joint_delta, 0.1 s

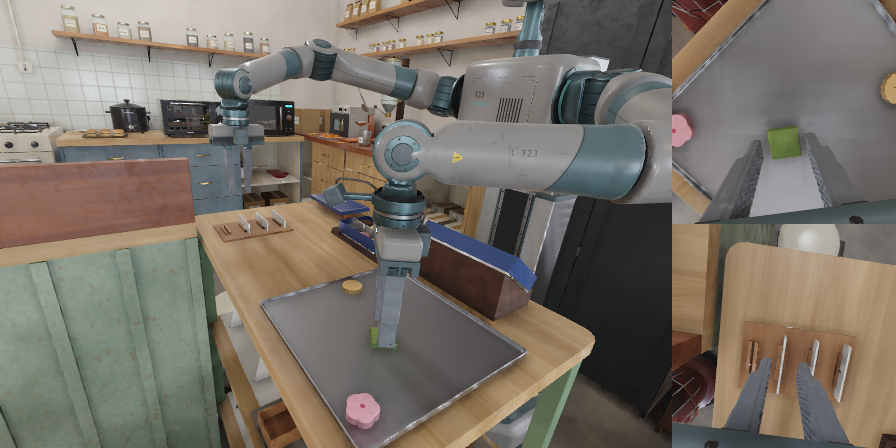R joints 106 27 -124 66 114 -72 119, 755 -266 112, 0 0 -100, -100 -4 0, 30. L joints 78 41 -82 85 81 -89 12, 680 290 35, 0 0 -100, -52 -86 0, 50. Torso joints 680. Base. Camera 950 603 345, -47 -81 -35, -87 48 5

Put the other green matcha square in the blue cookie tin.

R500500500501500500500500 L489499498497492511499500 B500500500
